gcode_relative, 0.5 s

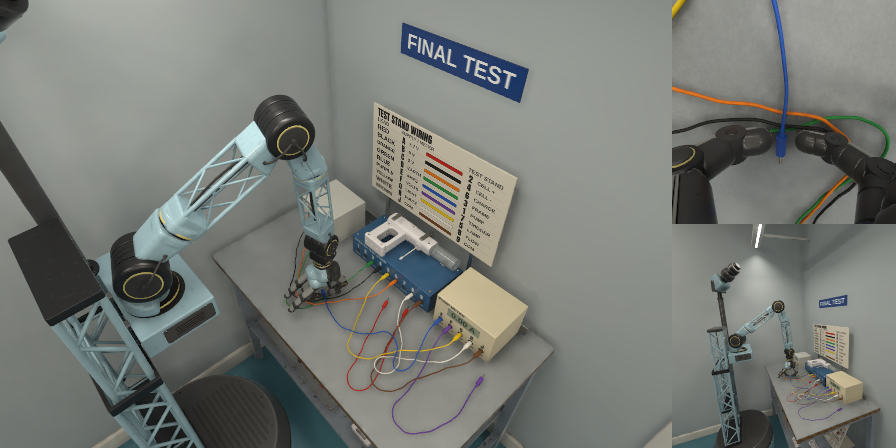R 541 -98 26, 0 4 -100, -92 40 1, 20, tips 0 -23 158, 30 125 157, 0 21 160, -30 125 157. Camera -34 -911 1326, 45 56 -69, 76 -65 -4

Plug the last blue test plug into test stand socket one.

G91 G1 X0.2 Y0.3 Z-13.3 A0.0 B0.0 C0.0 S20.1
